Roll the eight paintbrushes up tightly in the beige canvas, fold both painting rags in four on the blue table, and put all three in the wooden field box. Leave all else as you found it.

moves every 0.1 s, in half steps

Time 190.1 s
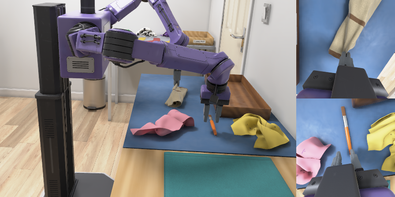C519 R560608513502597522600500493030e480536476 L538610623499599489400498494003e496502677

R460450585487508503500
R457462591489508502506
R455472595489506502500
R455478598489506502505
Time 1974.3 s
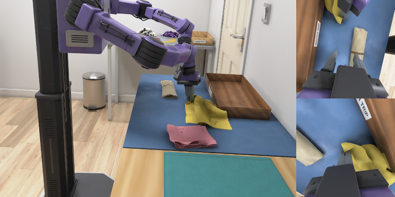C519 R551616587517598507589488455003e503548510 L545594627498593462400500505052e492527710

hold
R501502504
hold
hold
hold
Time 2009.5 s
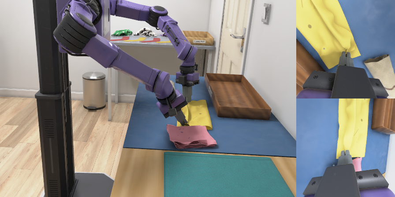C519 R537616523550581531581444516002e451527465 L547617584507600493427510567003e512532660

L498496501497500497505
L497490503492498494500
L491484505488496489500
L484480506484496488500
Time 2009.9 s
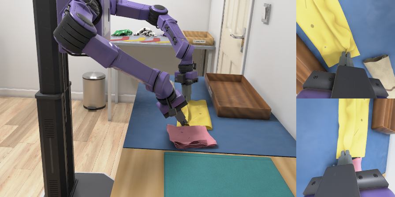C519 R537616523550581531581444516002e451527465 L547615585511599489426516566003e512531663

L477482507481496487500
L473486508481496487500e495496555
L474490507480496486500e492504555
L476492505481496487500
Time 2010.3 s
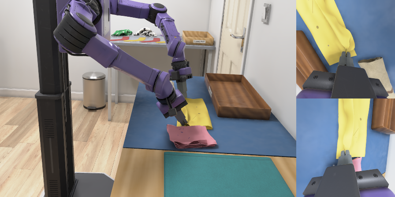C519 R537616523550581531581444516002e451527465 L543613586520596478427529561003e511529672

L483494504482496489500
L487496503485498492500
hold
hold
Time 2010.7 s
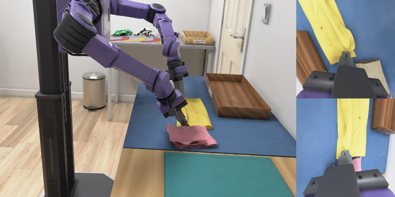C519 R537616523550581531581444516002e451527465 L541612586524593471427537558003e510530678

L500500500499500498500
hold
hold
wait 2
L498502501
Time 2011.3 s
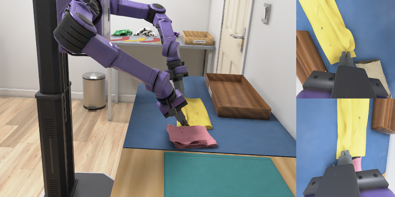C519 R537616523550581531581444516002e451527465 L541612586525592471428538558003e510530678

L497506505
L494510508
L492510509
L491510511
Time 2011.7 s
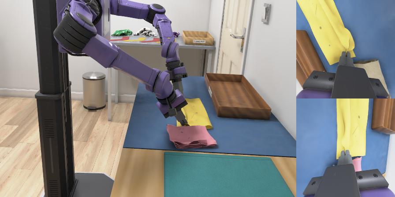C519 R537616523550581531581444516002e451527465 L539614587525592471428538558003e510531679

L491510511
L491510511
L492510509
hold
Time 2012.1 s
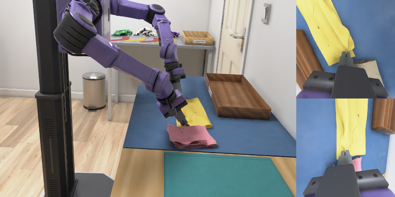C519 R537616523550581532581444516003e451527465 L538615589525592471428538558003e509531680

hold
hold
hold
R499500498499500498518 L501498502500500500513
L503496500
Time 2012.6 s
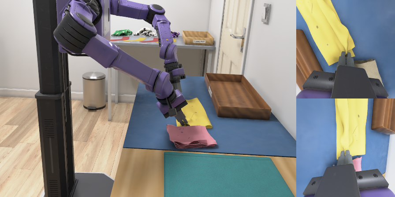C519 R537616523550581532581443517017e451527465 L538616589525592471428538558016e509531680

R497500500498500501500
R497500500500500503508 L500494497500500500510
R493486498 L495480497
R486476496 L492464497
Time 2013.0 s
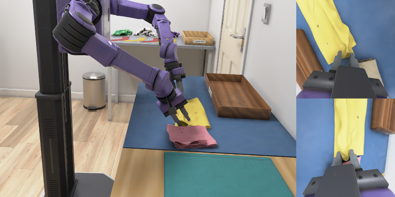C519 R537615523550581531581444517028e450526465 L538614589525592471428538558026e509531680

R486466496 L493458498e501478507
R489464499500500500506 L493462501500500500508e499484508
R495462504 L497462505e499480508
R501456507500502500503 L499456508501498502505e498476515
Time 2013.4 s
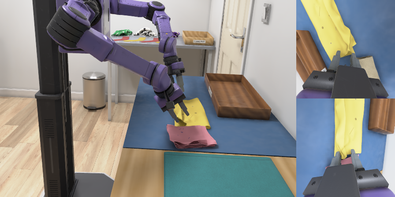C519 R535609523550581531581444517034e447523464 L537608589525592471428538558034e509527682

R502456509500510506500 L502454511503494503500
R501462510499520511500 L500460516505488506500
R501474513499524514500 L497470518504486507500
R502480511498524513503 L497478518504486507505
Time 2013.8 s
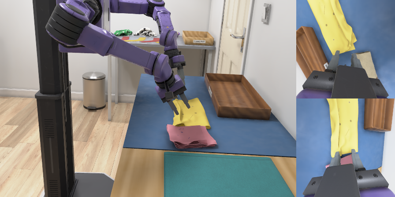C519 R535602524548583526585448510037e447522464 L537601591524593474424535554039e509522684

R504486510498524513500 L497484518504488507500
R504488510498522513500 L497486518504488507500
R503488513498522513500 L494488521504488507500
R503490516498520513503 L494488524504488507505
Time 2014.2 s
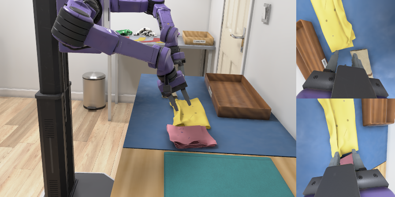C519 R535600526545587519589454499040e450523465 L536598594522595477418531549044e509519685

R504488517498520513500 L493488525505488506500
R504490517498520513500 L494488527504488505500
R504492517498522513500e533524508 L492488528504488505500e496492517
R504492517498522513503 L492490531502488506505
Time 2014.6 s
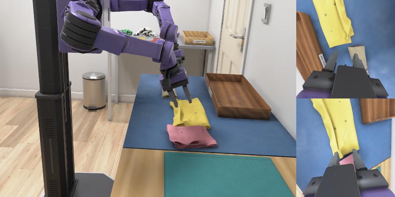C519 R536598529540591513591461488043e455526466 L535596599521596481414527544049e508517687

R506494519498522513500 L491492532504486507500
R507492520498522513503 L491492535504486507504
R508494527498526515500 L487492546505484509500
R510494533497532518500 L485492556505482509500
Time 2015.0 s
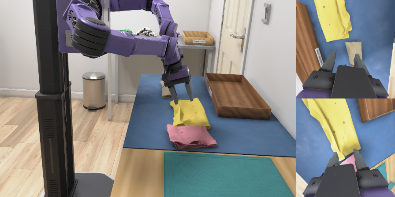C519 R537597532535594507592468476049e462530468 L533595604518597484410523537058e506515691

R508496533496528517500 L485494553505484509500e482492534
R508496527498522513500 L490496543504488507500
R503498516498512507500 L493500525
L496500511503496503503
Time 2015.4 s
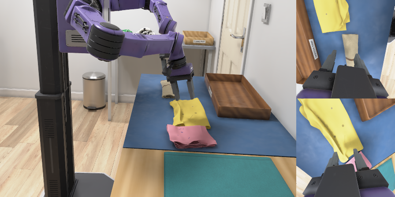C519 R539597537527596501590475464049e471533472 L531594612515598487406518530058e503514696

hold
hold
L500500500500500500500
hold
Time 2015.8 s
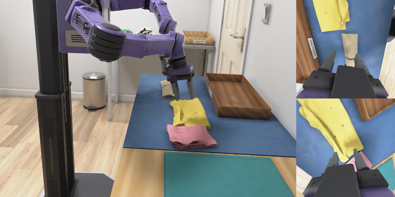C519 R539597537527596500590475463049e471534472 L531594613514598488406517530061e503514696

hold
hold
hold
R501502502500504500500 L498500501
R502504506501512502500 L500500506501498502500
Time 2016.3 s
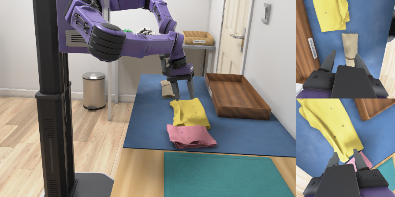C519 R539597537527596500589475462049e471534472 L531594613514598488406517530061e503514696

R505510512504522505500 L501500510503494503500
R507514518504530507500e526520517 L499500514501492504503
R507514518504532507500 L500500516501492504500
R506512519504530507500 L499500514503494503500
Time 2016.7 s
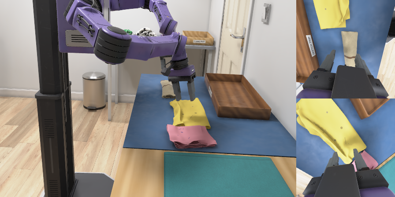C519 R540599540523597498583479447049e475536475 L531594615513599490405515526064e502513697

R506510516504528505500 L501500513503494503500
R506510513504526505500 L499500511503494503500
R505510512504524505500 L501500510503494503500
R505510512504524505500 L501500510503494503500
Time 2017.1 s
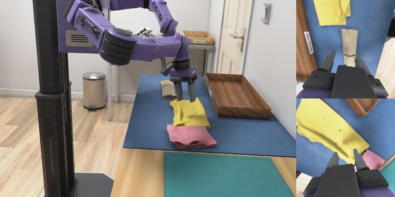C519 R541601542520598497574483435049e479538477 L531594617511599492403513523064e502512698

R505512514503524503500 L499500511503494503500
R506512513503524503500 L499500511501494504503
R505510514504524505500 L499500511501494504500
R505510514504524505500 L499500511503494503500
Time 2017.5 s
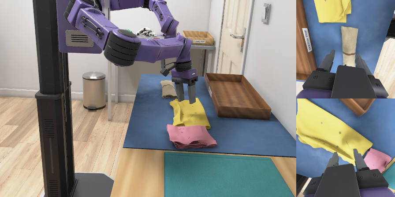C519 R541603544517598496564486425049e482539479 L531594619509599493402511519067e502512698

R506510513502524506500e516512515 L499500511503494503500
R506510513502524506500e516514515 L499500511503494503500
R505510512502524506500 L499500511503494503500
R505510514504524505500 L501500513503494503500
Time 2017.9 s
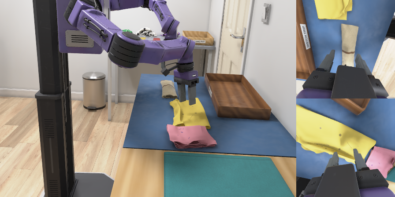C519 R542604546514599496555489417049e484541482 L531594620508600494402509516067e501512699

R506510513504524505500 L499498511503494503503
R506510513504524505500 L499498511501494504500
R506510513504526505500 L499500511501494504500
R503510513504526505500 L499500511501494504500
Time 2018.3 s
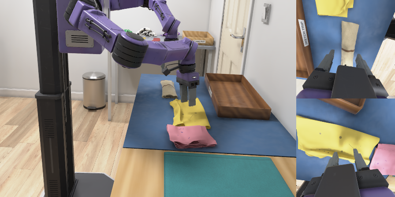C519 R543606549510599496541493409049e487541484 L531594623506600496401506513070e501511699

R505510514504524505500 L499500511503494503500
R503510513503524503500 L499500511503494503500
R506510513503524503500e510510515 L499500511503496503500
R506512513504524505500e510510515 L499500511503496503503
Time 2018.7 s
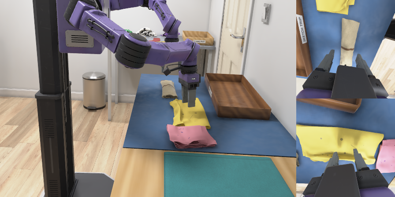C519 R544608551507600497527495404049e489542487 L531594624504600497401504510071e500511700

R506512513504524505500e510510515 L499500511503494503500
R505512514504526505500e510508515 L499500511503494503500
R504512517504530505500e512508516 L501500513502492506500e497504505
R507512518504534507500e513508518 L500500516502492506500
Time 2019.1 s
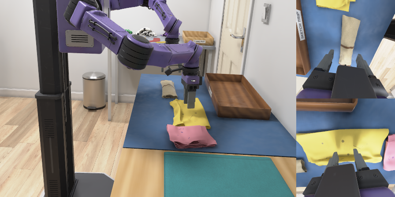C519 R545610553504600498514497401049e491544489 L530594626502600499400502506073e500510700

R506512516505530506500 L501500513
R505508512504522505500 L499500511503494503503
hold
R501502502
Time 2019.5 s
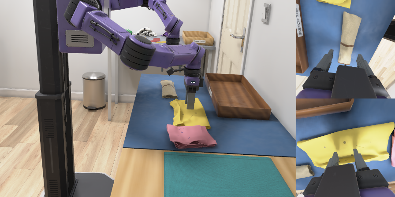C519 R546612556501600500499500400049e492544492 L530594628500600500400500503076e500510701

hold
hold
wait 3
R500498497500496500500 L503500495
R502494493500490500500 L508500491500500500496
